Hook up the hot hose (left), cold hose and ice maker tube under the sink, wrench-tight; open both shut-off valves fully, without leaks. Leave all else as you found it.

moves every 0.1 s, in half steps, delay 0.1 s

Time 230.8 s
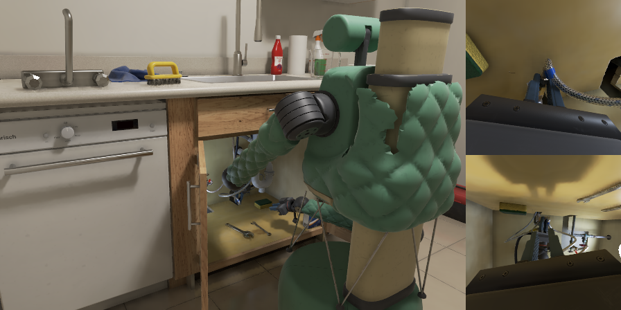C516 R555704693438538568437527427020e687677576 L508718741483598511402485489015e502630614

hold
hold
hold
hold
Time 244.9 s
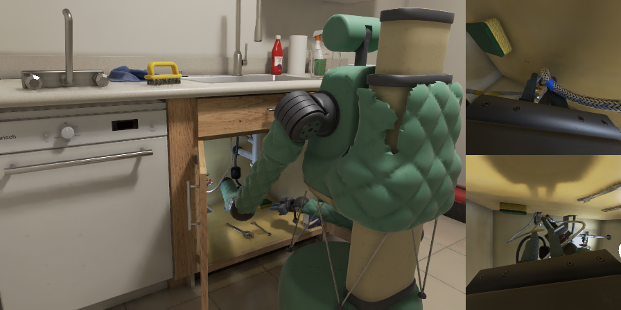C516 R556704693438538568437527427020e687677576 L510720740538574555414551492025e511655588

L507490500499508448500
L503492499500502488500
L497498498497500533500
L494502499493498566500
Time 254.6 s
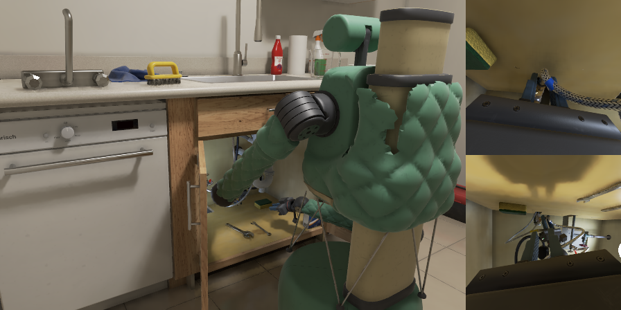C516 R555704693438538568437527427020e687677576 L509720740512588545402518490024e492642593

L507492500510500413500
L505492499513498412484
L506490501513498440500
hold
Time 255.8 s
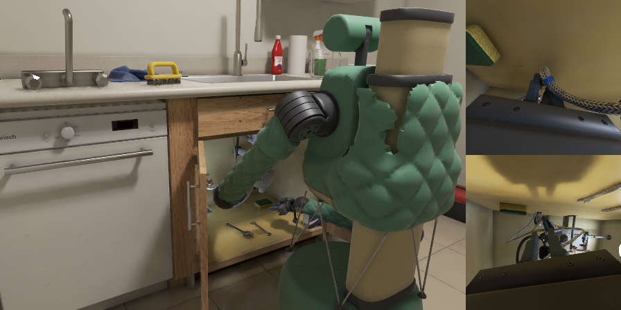C516 R556704693438538568437527427020e687677576 L509720740503589546401510489016e493643593

L498500499
hold
hold
hold
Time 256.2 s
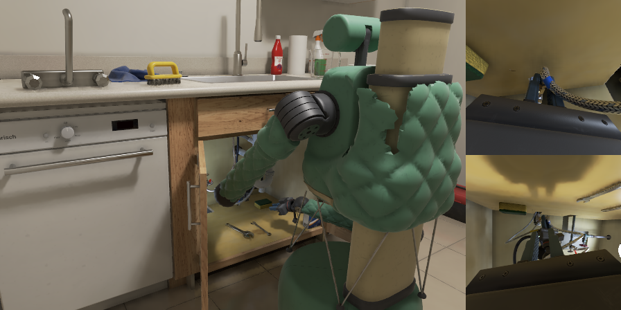C516 R555704693438538568437527427020e687677576 L508720740484588545401488489016e494642595

hold
hold
hold
hold
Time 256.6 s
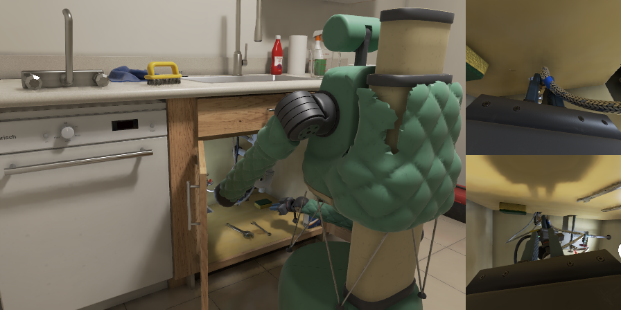C516 R555704693438538568437527427020e687677576 L508720740484588545401488489015e494642595

hold
hold
hold
hold
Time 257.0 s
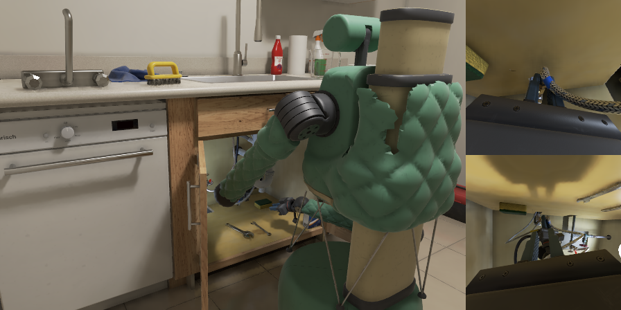C516 R555704693438538568437527427020e687677576 L508720740484588545401488489015e494642595

hold
hold
L498500499500500500510
L499500497500500493509
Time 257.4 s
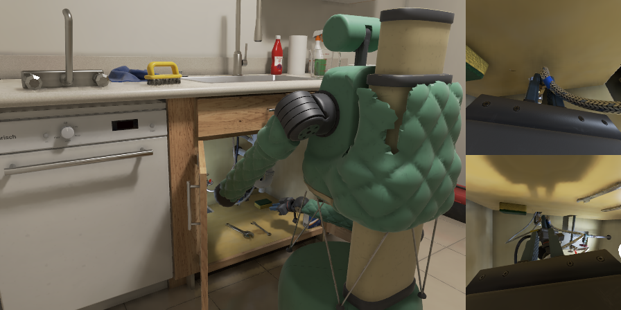C516 R555704693438538568437527427020e687677576 L508720740484588545401488489015e494642595

L502502497500500465500
L505500499502502436500
L507496497504502420500
L509492501508502414500
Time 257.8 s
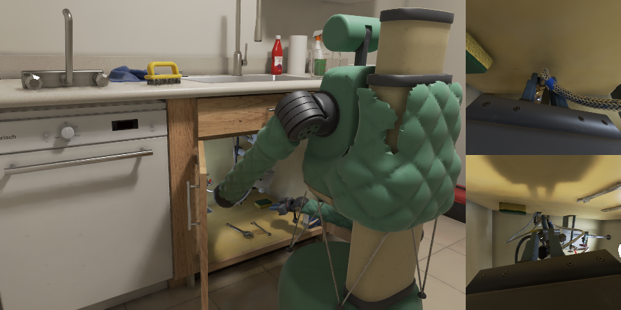C516 R555704693438538568437527427020e687677576 L509720740504589545401509489025e493643593

L509492501510502413500
L507490500514500415500
L505492499513498419484
L504492500509498450500
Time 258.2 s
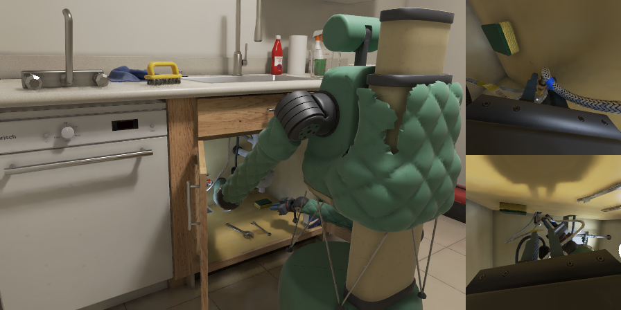C516 R555704693438538568437527427020e687677576 L510720740553569549423564493024e498645593

L503494499504498489500
L497500498498498534500
L494500499495498567500
L492502498494498580500
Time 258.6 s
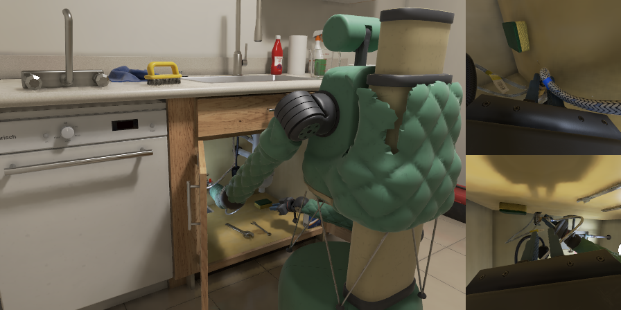C516 R555704693438538568437527427020e687677576 L511719740560562551431572494016e500646594

L492502498494498583500
L492500498494498580500
L492500498495500579500
L494498499494500569510
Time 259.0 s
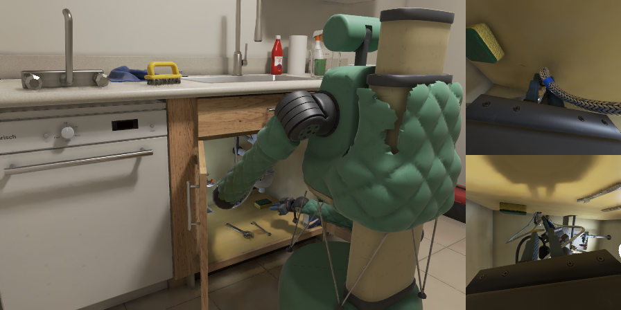C516 R556704693438538568437527427020e687677576 L509720740512587547403520489016e492643592

L497496498498500538509
L499498497501502498500
L504500498502504454500
L508498498502502427500
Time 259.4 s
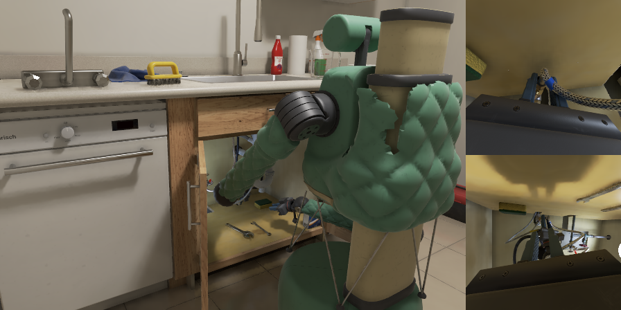C516 R555704693438538568437527427020e687677576 L508720740486588545401490489025e493642595

L508496498505502414500
L510492499508502416500
L509490501512502414500
L509490501513500412500
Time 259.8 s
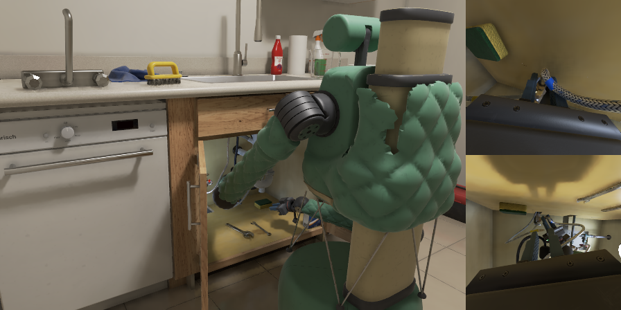C516 R555704693438538568437527427020e687677576 L509720740533582547410542491024e493644592

L505492499513498428484
L504492500508498460500
L502494501502498504500
L497498501498498546500
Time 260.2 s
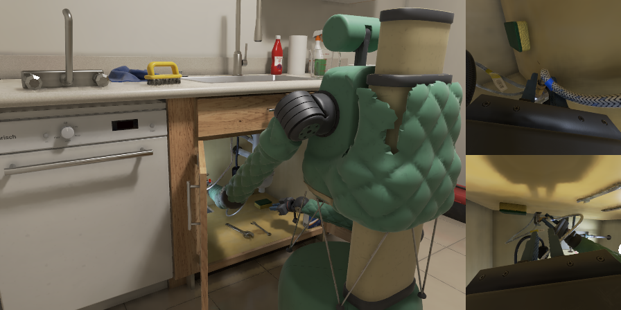C516 R555704693438538568437527427020e687677576 L511719740566555552438579495019e501645596

L492502498496498572500
L492502498493498582500
L492502498494498580500
L492500498494498580500
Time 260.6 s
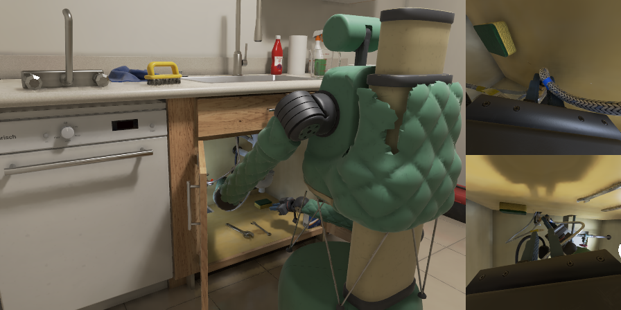C516 R555704693438538568437527427020e687677576 L510720740535580549411544491016e493644592

L492500498494500583510e503480530
L494498499496500561509
L497496501500500528500
L501498498500502484500
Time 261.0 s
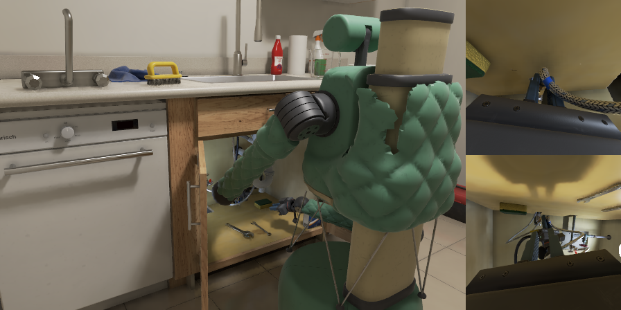C516 R555704693438538568437527427020e687677576 L508720740486588545401490488017e492641596

L508498498501502444500
L508498498504502420500e509522477
L510494499508502414500e530532481
L508492498511502413500e541528494
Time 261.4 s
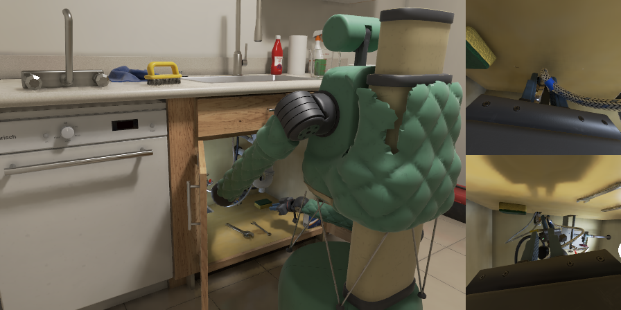C516 R555704693438538568437527427020e687677576 L509720740512588545402519489024e492642593

L507490500512500414500
L507492500514500415484
L507492500512498437500
L503494499507498474500
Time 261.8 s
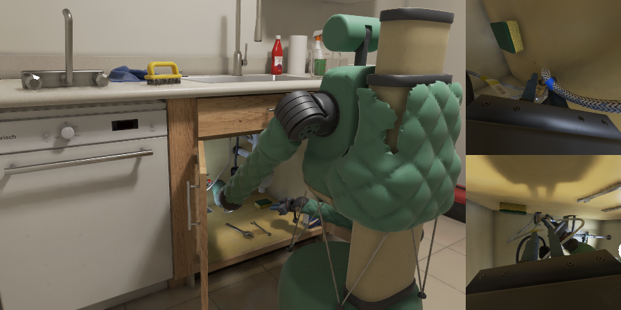C516 R556704693438538568437527427020e687677576 L510719740559563550430571493024e500646595

L497498498498498522500
L495502497494498560500
L492502498494498580500
L492502498495498581500
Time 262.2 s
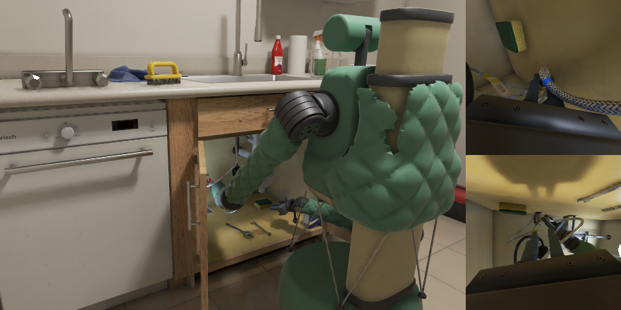C516 R555704693438538568437527427020e687677576 L510719740553568551424565493016e499646593

L493502496494500580500
L493500496494500580500
L492498498494500576500
L495498497497500547500
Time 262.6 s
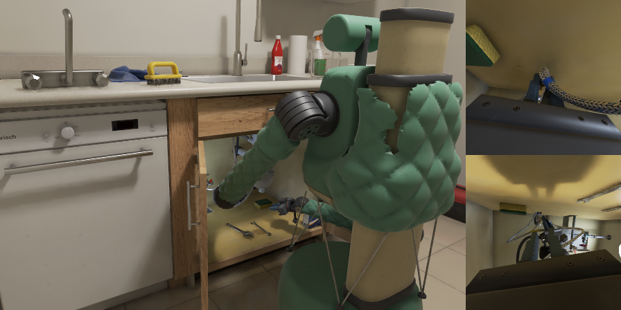C516 R556704693438538568437527427020e687677576 L509720740503589546401509489016e493643593

hold
L498498496499500502500
hold
hold
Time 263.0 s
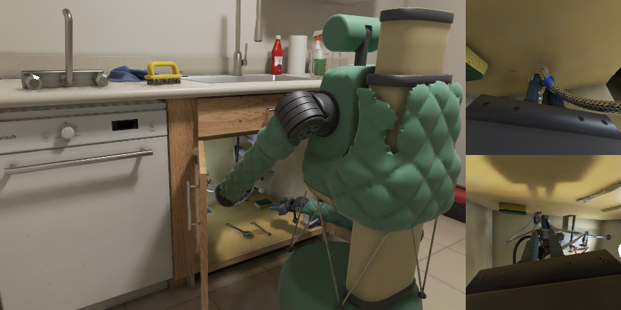C516 R555704693438538568437527427020e687677576 L508720740484588545401488489016e495643595

hold
hold
hold
hold
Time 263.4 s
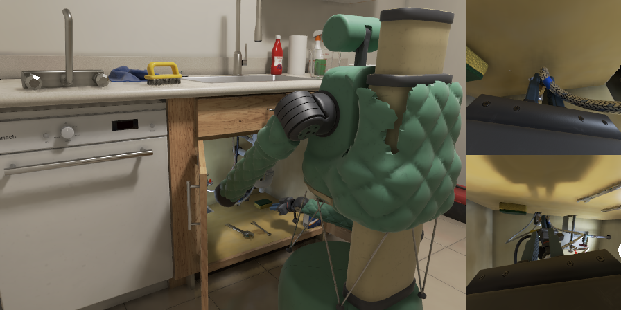C516 R555704693438538568437527427020e687677576 L508720740484588544401488489015e495642595

hold
hold
hold
L499498497501500498510
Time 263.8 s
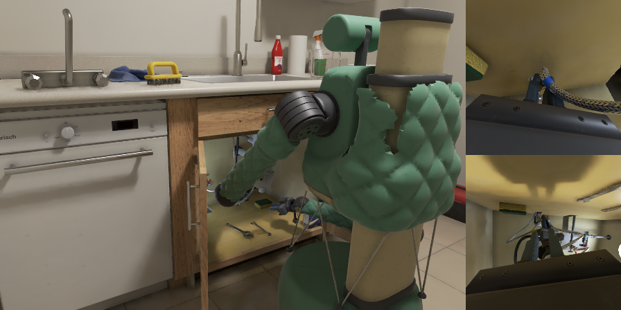C516 R555704693438538568437527427020e687677576 L508720740484588544401488489015e495642595

L499498497500500493509
L502500497500500465500
L507498497502500436500
L507498497504502420500
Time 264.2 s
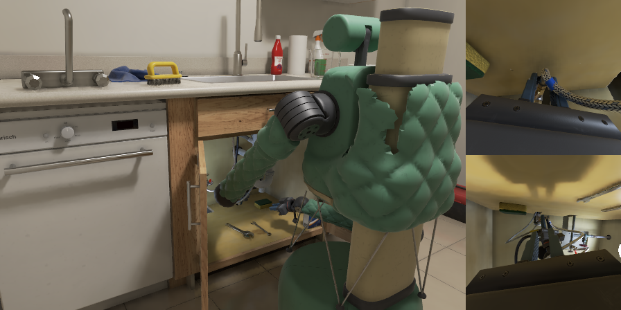C516 R555704693438538568437527427020e687677576 L508720740493589545401497489025e494643594

L509492501509502415500
L509490501511500416500
L507492500512500414500
L506490501512500421485
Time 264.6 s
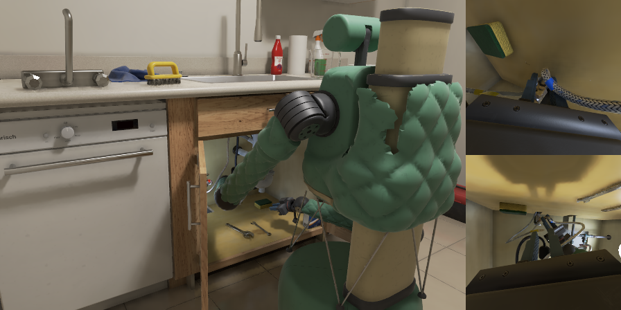C516 R555704693438538568437527427020e687677576 L510720740542577548415552491024e496645592

L505492499509498450500
L503494499504498489500
L498498499498500534500
L494502499494498569500
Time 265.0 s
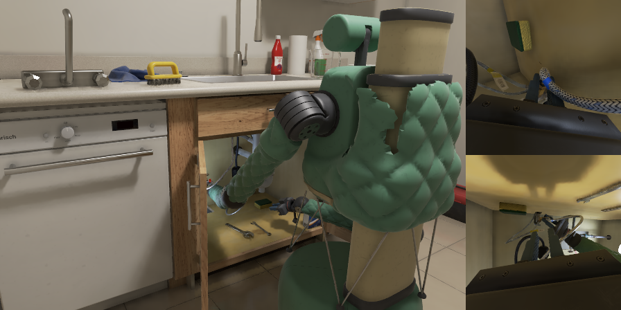C516 R555704693438538568437527427020e687677576 L511719740565555552438578495016e502646596

L492502498494498583500
L492502498494498580500
L492502498493498582500
L492500498493500582500
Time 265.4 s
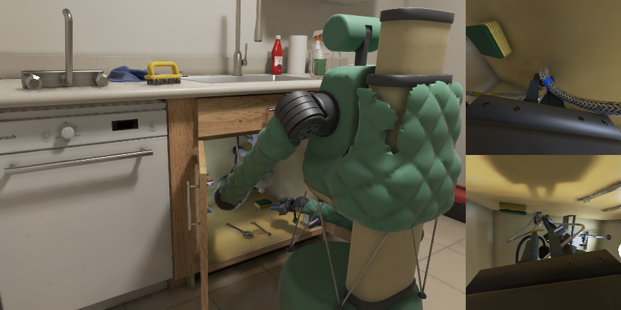C516 R556704693438538568437527427020e687677576 L509720740526584548407535490016e493644592

L494498499495500570510
L497498498497500536509
L499498497499502497500
L504498498501502456500
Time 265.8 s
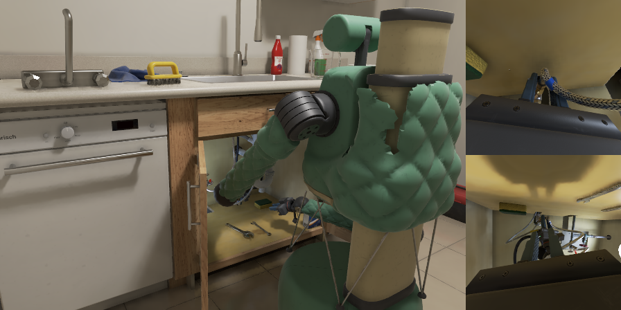C516 R555704693438538568437527427020e687677576 L508720740484588545401488488025e494642595

L507498497502502427500
L508496498506502417500
L509492501508502416500
L509490501512500414500
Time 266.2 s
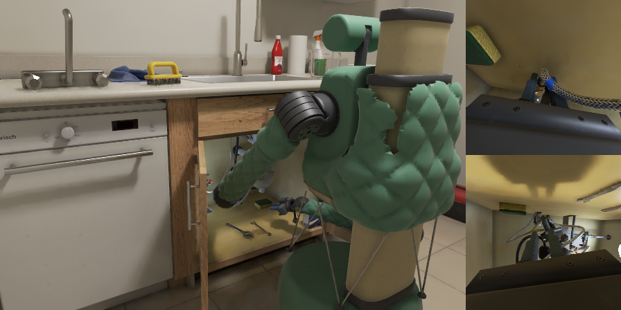C516 R555704693438538568437527427020e687677576 L509720740521586546405528490025e493644592

L507490500513500412500
L505492499511498427484
L506490501509498459500
L503494499503500502500
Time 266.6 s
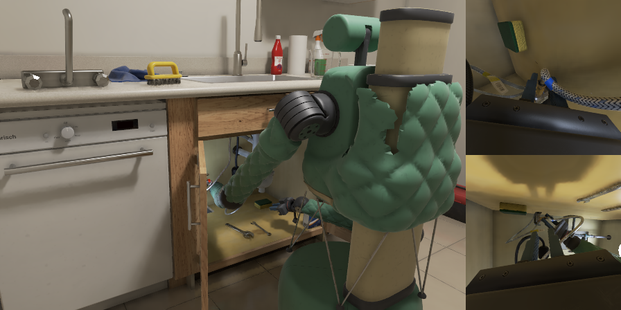C516 R555704693438538568437527427020e687677576 L510719740563558551435575494024e500645596

L498498499497500547500
L494502499493498573500e449494472
L492502498495498579500
L492502498494498580500
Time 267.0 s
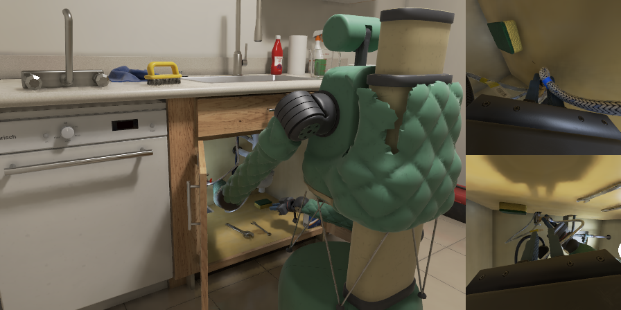C516 R555704693438538568437527427020e687677576 L510719740546573550418557492016e495645592

L492502498494498580500
L492500498492500579510
L494498499494500560509
L498498499498500527500
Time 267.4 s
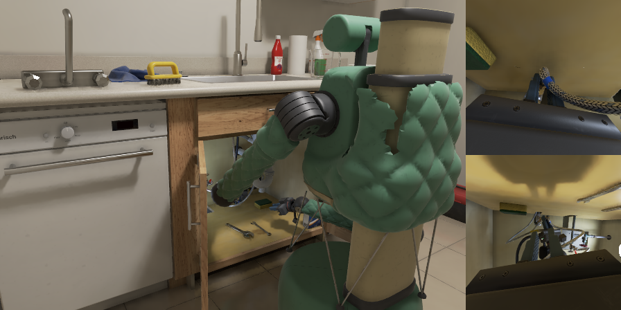C516 R556704693438538568437527427020e687677576 L509720740495589545401500489016e492641595

L501500498500502484500
L508498498503504445500
L507498497504502423500
L509494501507502415500
